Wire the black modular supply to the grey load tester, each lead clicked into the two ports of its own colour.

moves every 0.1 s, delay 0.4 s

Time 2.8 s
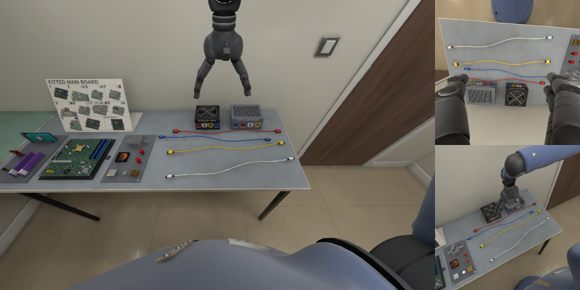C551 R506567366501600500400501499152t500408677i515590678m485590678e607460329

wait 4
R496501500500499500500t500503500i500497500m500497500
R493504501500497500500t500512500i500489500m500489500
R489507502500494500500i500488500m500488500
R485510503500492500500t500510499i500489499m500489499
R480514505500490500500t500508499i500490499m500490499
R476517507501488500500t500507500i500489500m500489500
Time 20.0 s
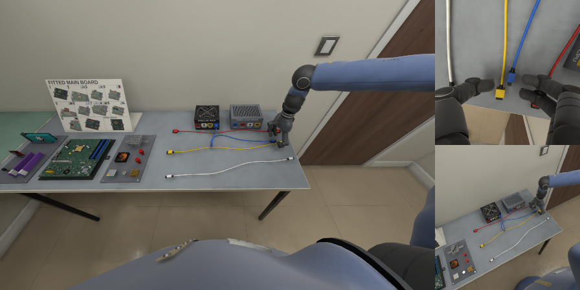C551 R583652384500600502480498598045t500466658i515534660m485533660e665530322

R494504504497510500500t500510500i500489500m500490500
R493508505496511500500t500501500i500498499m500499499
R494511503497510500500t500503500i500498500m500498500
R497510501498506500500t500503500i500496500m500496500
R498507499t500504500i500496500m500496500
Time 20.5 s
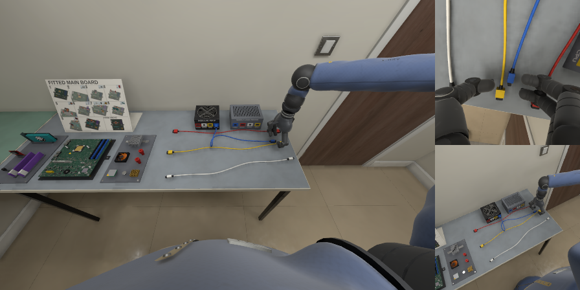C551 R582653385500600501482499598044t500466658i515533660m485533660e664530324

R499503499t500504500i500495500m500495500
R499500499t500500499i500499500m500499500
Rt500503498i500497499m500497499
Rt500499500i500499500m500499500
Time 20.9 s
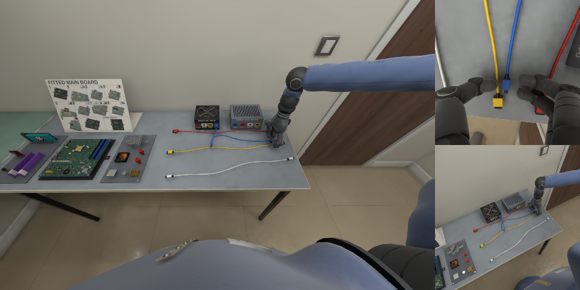C551 R580657386500600497496503600034t500471659i515528660m485528660e661533327

Rt500503499i500496499m500497499
Rt500506498i500494498m500494498
R500498499t500503501i500497501m500497501
R500496499t500503501i500496501m500497501
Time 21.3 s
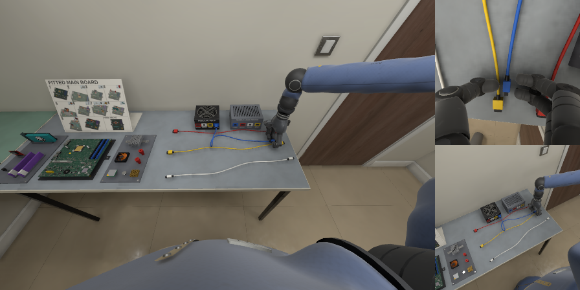C551 R580658386500600496496504600027t500474658i515524660m485524660e660534328

R500496499t500502502i500497502m500497502
Rt500503501i500495501m500496501
Rt500504500i500495500m500495500
Rt500504500i500495500m500495500
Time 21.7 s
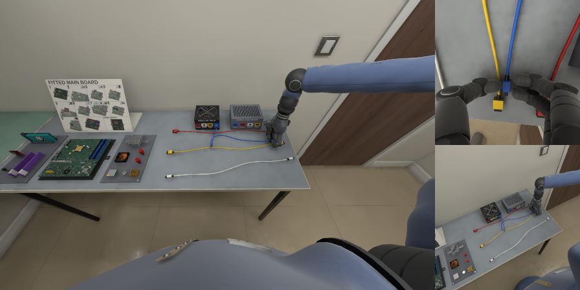C551 R580658386500600496496504600018t500478657i515519659m485519658e661534328

Rt500501500i500494500m500495500
Ri500498499m500499499
Rt500503498i500497498m500497498
Rt500506497i500495497m500496497
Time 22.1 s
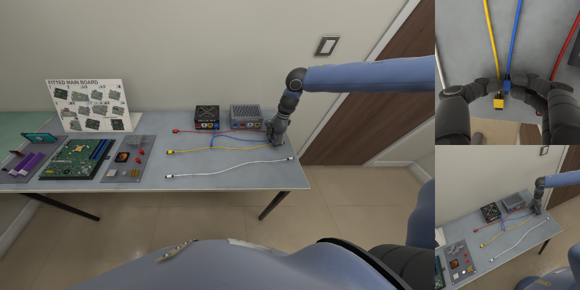C551 R581657386500600496496504600012t500481659i515515661m485516660e661533327

Rm500495498
hold
R499497499
R499494499
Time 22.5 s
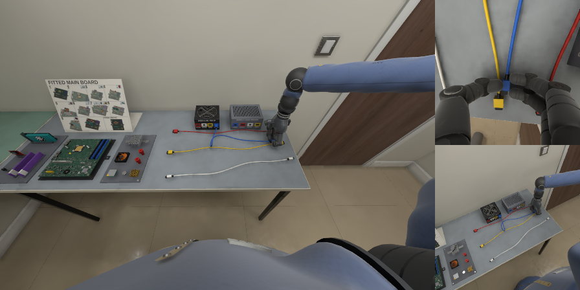C551 R581657386500600496496504600010t500481659i515513661m485514660e661533327

R498488499e501493498
R498480497e502490496
R498477496e503490495
R498479496t500505498
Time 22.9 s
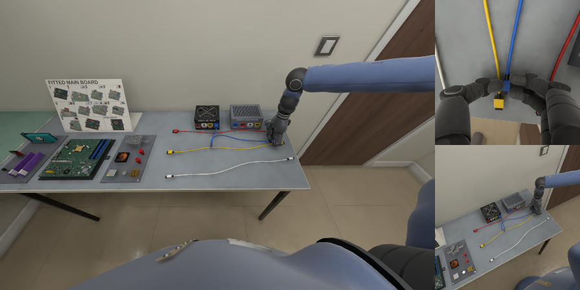C551 R581657386500600496496504600008t500482658i515513661m485513660e661533327

R499486497i500498500m500495498
hold
Rt500505498m500494497
R499499499
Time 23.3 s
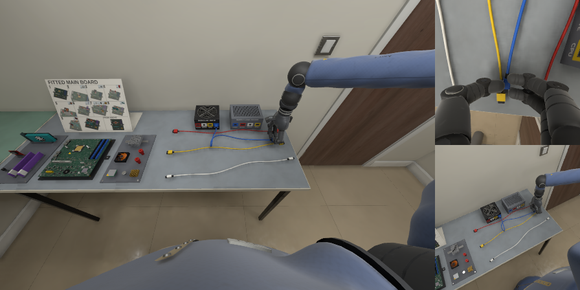C551 R580651385500600497496503600004t500483658i515508659m485513660e661529326

hold
hold
hold
hold
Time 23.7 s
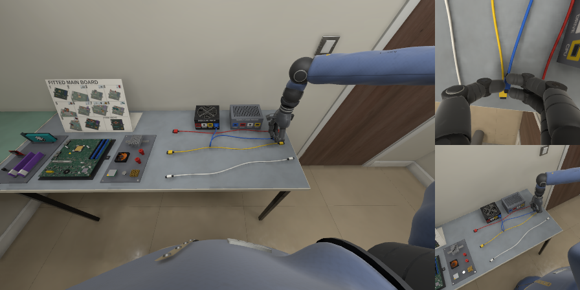C551 R580648385500600497496503600003t500484658i515507659m485513661e662528325

R504496494501502500500
R509493488501504500500
R517488479501506500500
R523485471501508500500
R526485465501510500500e528500461
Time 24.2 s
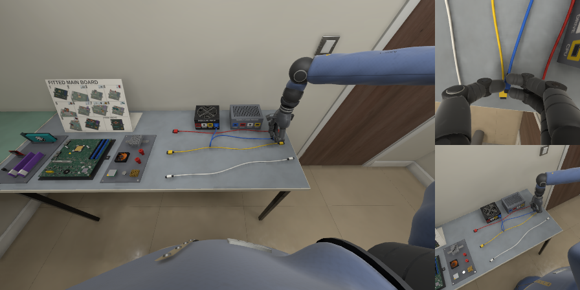C551 R580648385500600496496504600003t500485659i515506659m485513661e662528325

R524487462500510499500e526499462
R520492458498509499500e521493465
R516498455496509500500i500499499m500492496e520497466
R513500453495509501500e519504466
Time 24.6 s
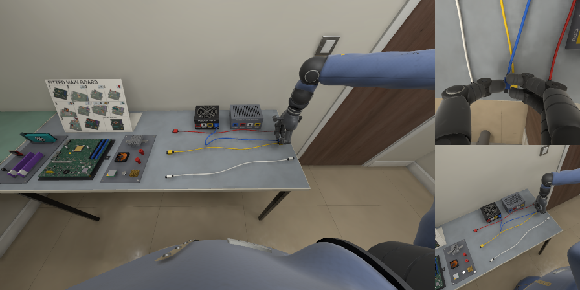C551 R587644377499600498504502600003t500485659i515506659m485513661e670528315

R513501452495509501500e520511464
R513501452495509501500e519515463
R511502453494508501500e519517464
R507504459494506501500e512514473
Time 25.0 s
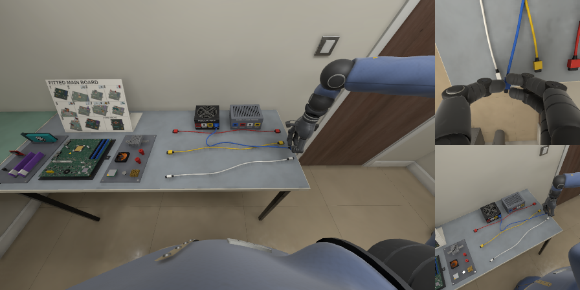C551 R596641360499600497518503598002t500485659i515506659m485513661e680526300

R500507469493502502500e507509485
R490511484491497502500
R481515496490493502500
R477517505491490502500
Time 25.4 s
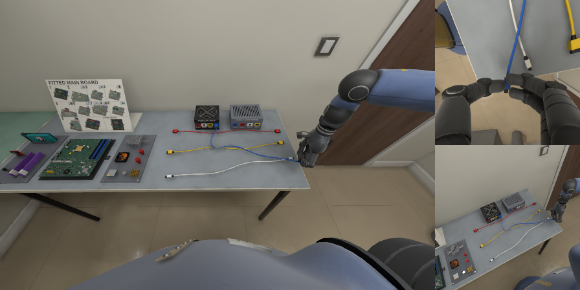C551 R602642340497600491531510595002t500485659i515506658m485513661e688532284

R478518508492490502500
R484516505494493502500
R490512502497496501500
R496508500499498501500e496501507
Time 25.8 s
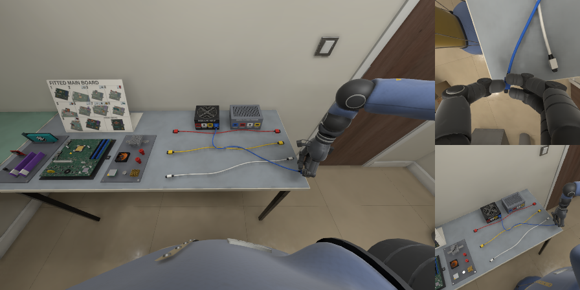C551 R599647332494598480528521594002t500485659i515506658m485513661e686533288

R498504499
hold
R499500500
hold
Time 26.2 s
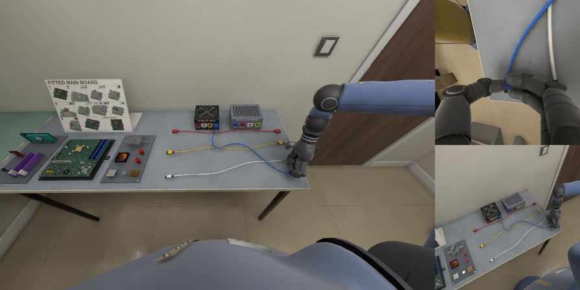C551 R592655334495595470517531594002t500485659i515506658m485513661e679533303

hold
hold
hold
R499499501m500494497
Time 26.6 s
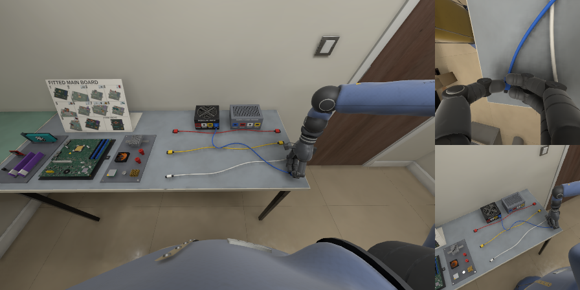C551 R592655334495595469516531594002t500484659i515506658m485513661e679532303

R499499503t500502499m500497499
R499498504t500499500i500501500m500501500
R500498504t500498500i500502500m500502500
R500497504t500496500i500504500m500504500
R500497503t500493500i500511501m500507500
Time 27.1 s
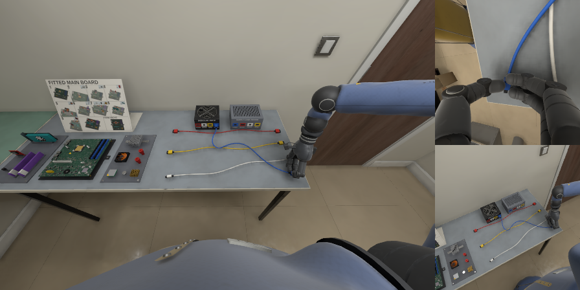C551 R592655334495595469516531594002t500484659i515506658m485513661e679532303

R500495502t500485502i500520502m500514499
R500493501t500484501i500523502m500517499
R499489503501499500500m500513499
R497485507502498499500
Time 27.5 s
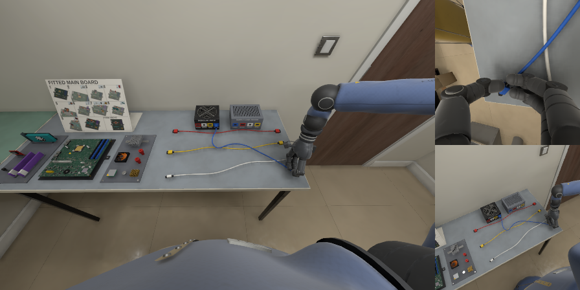C551 R592655336495595469516531594006t500483659i515507658m485515661e678532304

R495484515505496499500
R492485525508493499500t500500499
R489489535511490499500e489488514
R487492542513489499500e486487517
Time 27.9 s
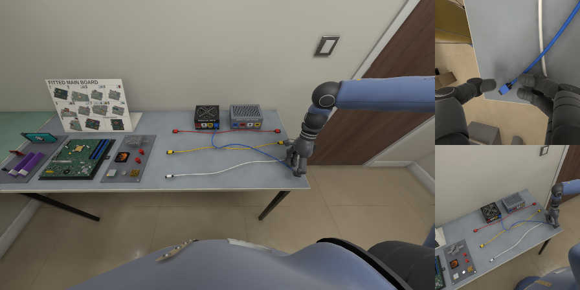C551 R593653338495595470516530594041t500467660i515529660m485531660e678531304

R487494545514488499500
R488497545514488500500
R490502544512490501500
R492506541509493501500e492504512
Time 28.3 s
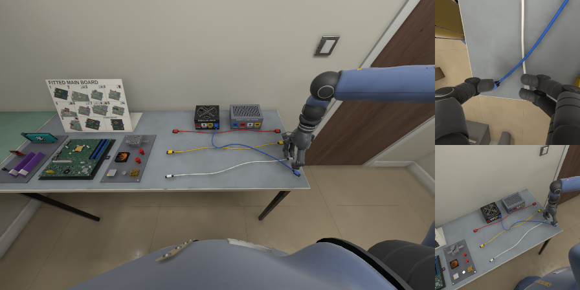C551 R590647348498598480507520598045t500465659i515533660m485533660e675527308

R496509535506496500500e492504512
R498511529e492506512
R499510520e496507508
R499506512e499505504
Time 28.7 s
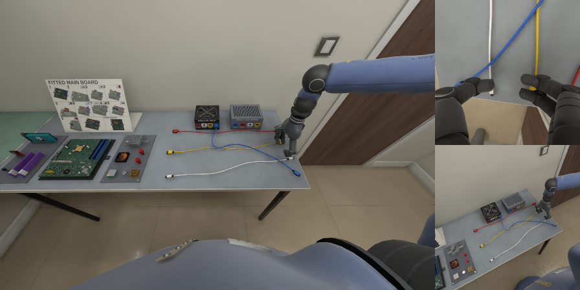C551 R585647368500600497490503599045t500465659i515533660m485533660e670525314

R499502504e499503502
R500500500501500500500
hold
hold
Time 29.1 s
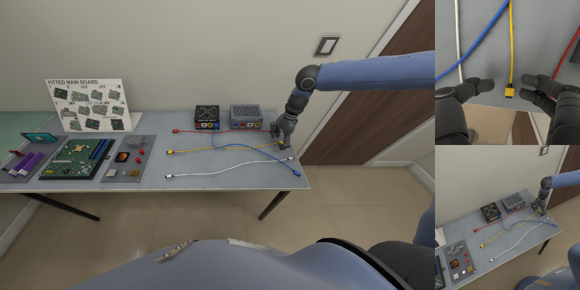C551 R584651381500600502487498599045t500465659i515533660m485533660e666526320

R502504501500501500500t500503500i500496500m500496500
R505509502500502500500i500495500m500495500
R506515503500502500500t500505500i500495500m500495500
R505517502t500502500i500499500m500499500
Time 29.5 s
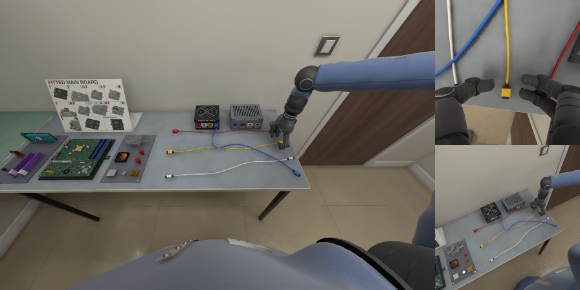C551 R584652382500600503487497599045t500465659i515533660m485533660e666526321

R503513500t500504499i500498499m500498499
R501507499t500500499i500499500m500499500
Rt500503499i500496499m500496499
Rt500506499i500494499m500494499
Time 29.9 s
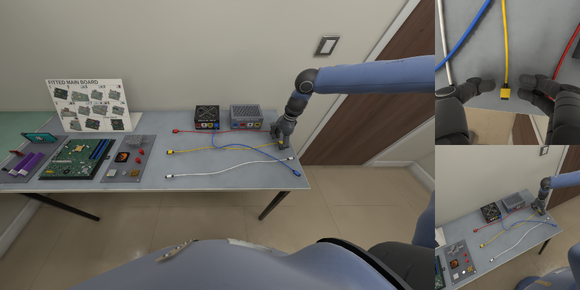C551 R586657383500600502489498599037t500469659i515528660m485529660e666530321

Rt500508498i500493498m500493498
Rt500507499m500494499
Rt500506499i500495499m500495499
R499500498t500504500i500496500m500495500
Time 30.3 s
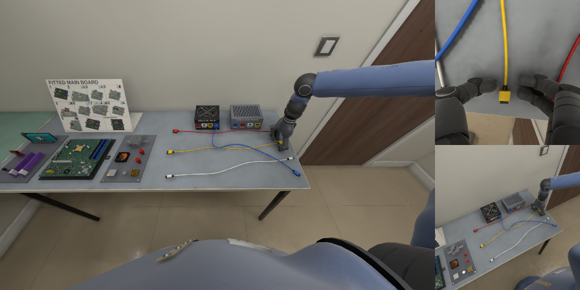C551 R587660384500600502489498599035t500470657i515527659m485528659e666531321

R499499498t500504500i500496500m500495500
R500498498t500504500i500496500m500495500
Rt500504500i500495500m500495500
Rt500505500i500495500m500495500
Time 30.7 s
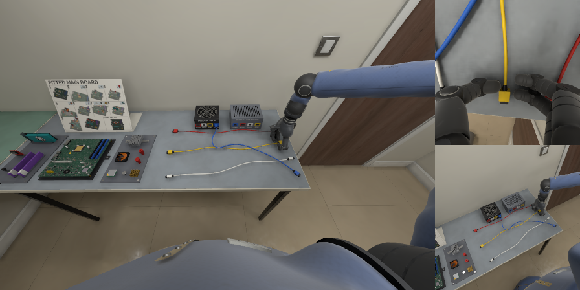C551 R587660384500600503489497599021t500477655i515521657m485522657e666531321

Ri500497500
R499499499i500498499m500496499
Rt500505498i500496499m500493498
Rt500506498
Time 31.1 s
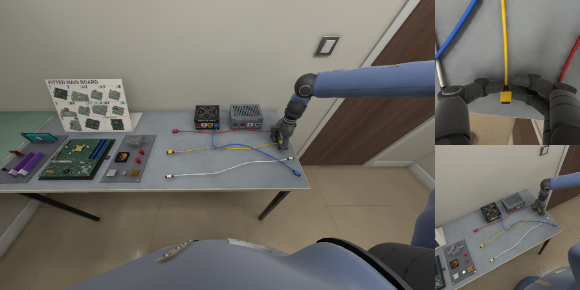C551 R587660383500600503489497599013t500481655i515516657m485517658e666531321

Ri500497500
Ri500498500m500492498
Rt500506498i500498500
hold
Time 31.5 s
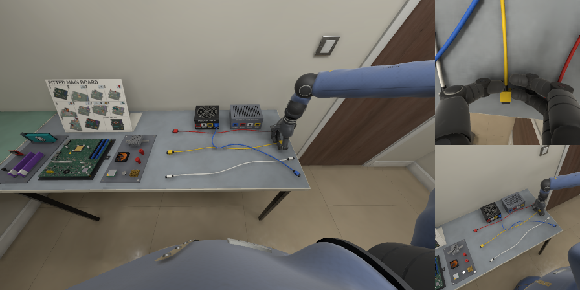C551 R587660383500600503489497599009t500483656i515513657m485517658e666531321

Rm500491498
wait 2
R499498499
R499495499
R499488500t500507497i500498500m500490497e502494497
R498481500500499500500t500505499i500500501m500492497e501490497
R495477500500495500500t500502500i500501502m500494498e500490498
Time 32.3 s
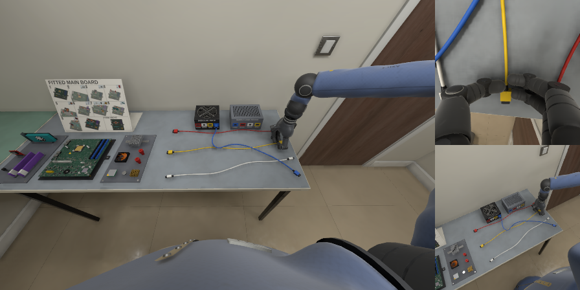C551 R587659383500600503489497599005t500485657i515509657m485516659e666531321

R492478500500490500500t500503499e498490500
R488482501500484500500m500493498
R485487501499478500500
R483490502499474500500t500504498i500499499m500493497
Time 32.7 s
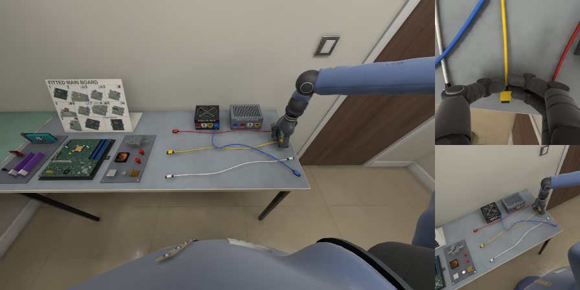C551 R587656383500600503488497599005t500485657i515509657m485516661e666528320

R482492503500472500500t500505497m500492496e488492511
R481493502500472499500t500506497i500498499m500491496
R481493501500472499500t500507497i500498499
R482493501500472500500t500508496i500497499m500490495
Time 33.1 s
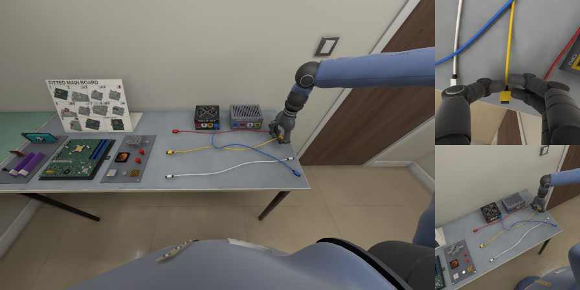C551 R583649384499600502466498594006t500484658i515509659m485516661e664524321

R482493502500471500500t500509496i500497499m500489495e487493511
R482493502500472500500e486491511
R481493502500472500500e486492511
R482494501500472500500i500497499e487493510
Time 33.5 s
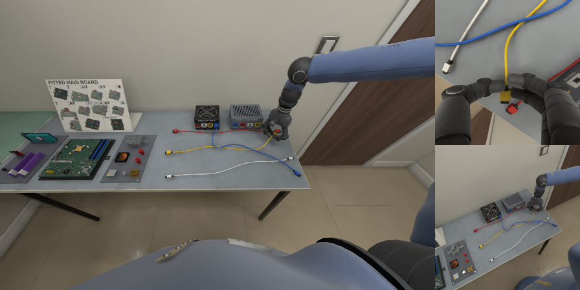C551 R576646385499600501431499573004t500485658i515508658m485516661e659520327

R482494502500472500500
R484497504500475499500
R487500507500480499500
R491506510500486500500
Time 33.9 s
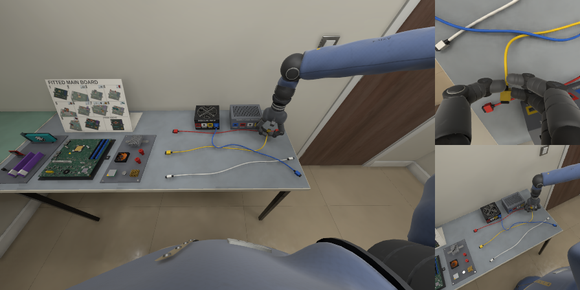C551 R568644386499600500408499538003t500486658i515507658m485516661e653516331

R494510512500492500500
R497511511501496500500t500507496i500498499
R498509510t500505498i500501500m500491497
R499505506t500504498m500492497
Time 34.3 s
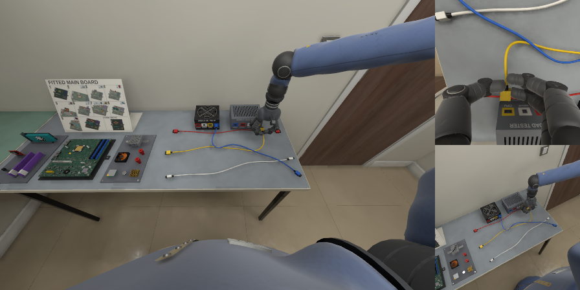C551 R562643388500600500400500503003t500486658i515507658m485516661e647514336

hold
R499499500
hold
hold
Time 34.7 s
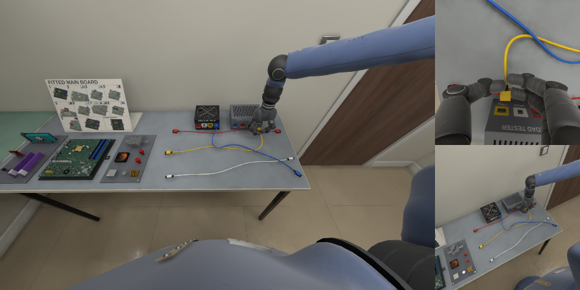C551 R561648393500600500400500494003t500485658i515507658m485516661e644516339

R500500504499501501500
R501501509498501502500
R502502514498501503500e499505502
R502502516498501503500e498505503
R501501514499501502500e498505503
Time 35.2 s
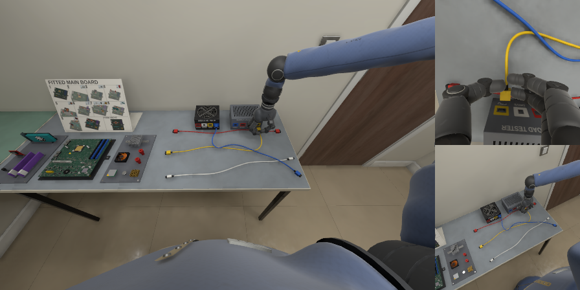C551 R561648394500600500400500495004t500485659i515508658m485516662e643517340

R500499510500501501500
R499498508
R499498507502500500500i500499500
R499499508t500506497m500491496
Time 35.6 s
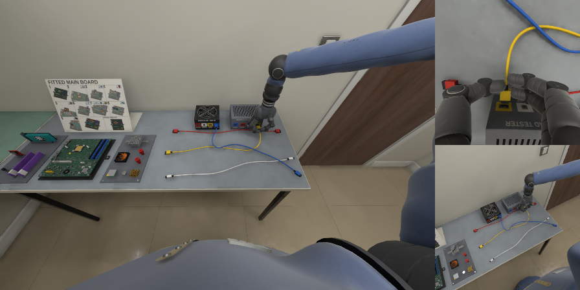C551 R561650400496600497400496496004t500485659i515508658m485516662e643518341

R499499508t500507496i500498499m500490495
R499499507501500500500i500497499m500489495
Rt500508495
Rt500509495i500496498m500488494
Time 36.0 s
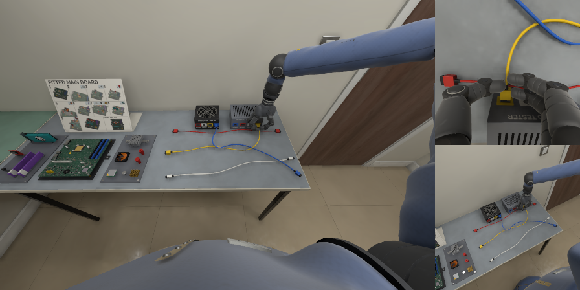C551 R562650403495600497400495497004t500485659i515508658m485516662e642519342

hold
hold
R499499505501500500500
R499499506
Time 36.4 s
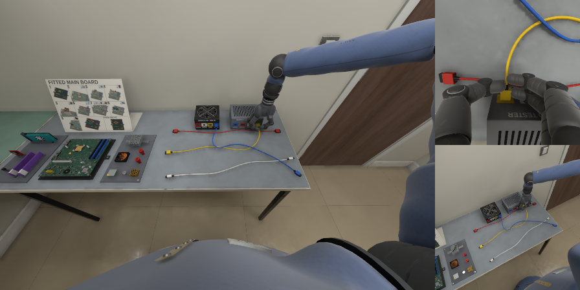C551 R562650405495600498400495497003t500486658i515507658m485516662e642519342

R499499506501500500500
hold
R499499505
R499499503
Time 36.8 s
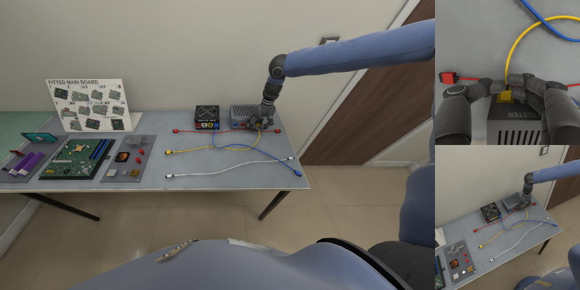C551 R562650405495600499400495497003t500486658i515507658m485516662e642519342

hold
hold
R499499501t500506496i500499499m500490495
R499499499t500496499i500510501m500501497
R499498498t500485501i500522502m500513498
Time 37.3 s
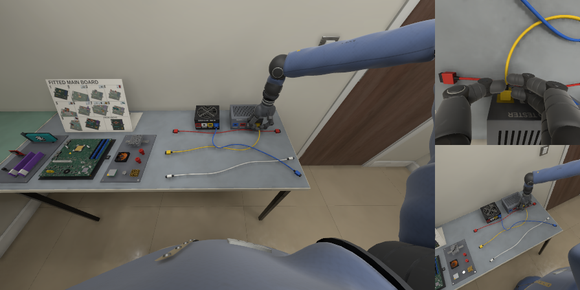C551 R562650405495600500400495497003t500486658i515507658m485516662e642520342

R499496497t500480501i500524503m500517499
R499492496t500480501i500518501m500516500
R499488495t500491500m500508500
R499481492e503490495
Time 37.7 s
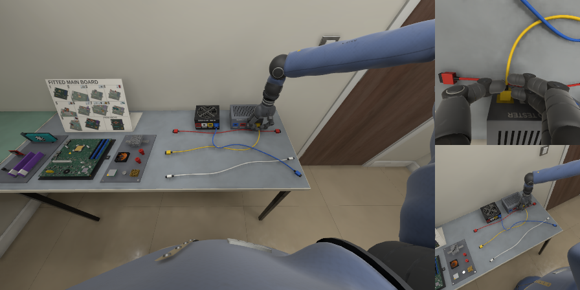C551 R561650404495600500400495497007t500484657i515511658m485517661e643519341

R497474489500499500500i500501500
R488472485500495500500t500501500
R477474483500490500500
R462482483499484499500e479487512
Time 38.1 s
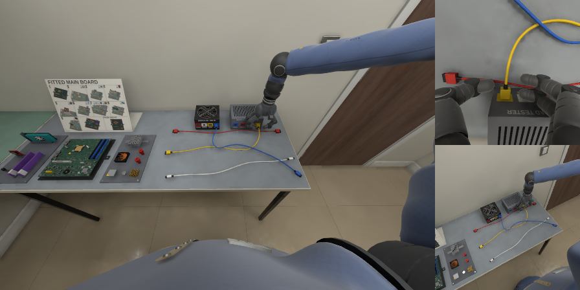C551 R561646402495600500400495497046t500464658i515533660m485533660e644517339

R451491483499479499500e467488520
R443497484500476499500e461491524
R440499484500474500500e458494525
R438500483500473500500e453495526
